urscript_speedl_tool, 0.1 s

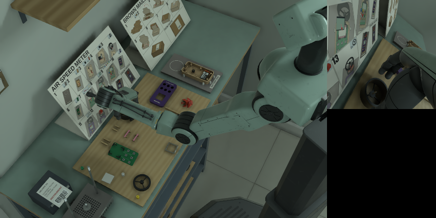R -188 1456 1060, 0 100 0, 53 0 85, 82, tips 20 5 149, 31 107 150, 8 107 150, -13 48 80. Base. Camera 2288, -1 81 59, 100 1 0

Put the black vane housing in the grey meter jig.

speedl(in_tool([0.000, 0.000, 0.050, 0.00, 0.00, 0.00]), a=5)
rq_move(73)
set_thumb([0.000, 0.000, 0.000])
set_index([0.000, 0.000, 0.000])
set_middle([0.000, 0.000, 0.000])
set_ring([0.000, 0.000, 0.000])
set_base([0.000, 0.000, 0.00])
